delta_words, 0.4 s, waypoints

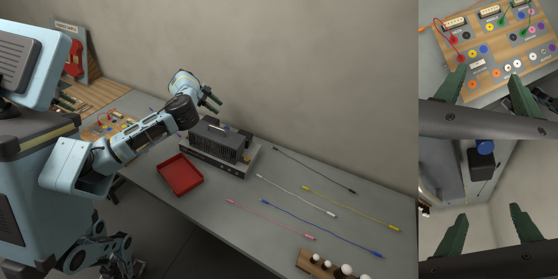R 37 607 843, 78 58 -22, 28 -1 96, 60. L -691 627 897, 54 81 22, 37 0 -93, 60. Base. Camera 864, -1 70 72, 100 1 0

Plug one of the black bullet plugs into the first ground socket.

R right 1 down 1 near 1 tipaway 0 L right 1 near 1 tipaway 0 B509455482
